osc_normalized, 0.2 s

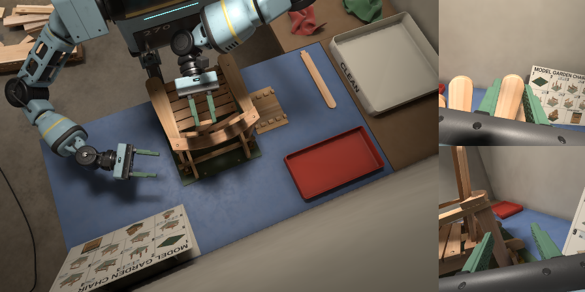R 518 -219 176, 44 89 -8, 89 -45 -3, 60. L 510 -32 381, 96 -13 -27, -12 -99 3, 35. Base. Camera 782 -126 1112, -25 13 -96, 38 93 3

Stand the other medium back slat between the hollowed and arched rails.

[0.000, 0.000, 0.000, 0.000, 0.000, 0.000, -0.10, 0.017, -0.002, -0.002, 0.000, 0.000, 0.000, 0.54, 0.000, 0.000, 0.000]
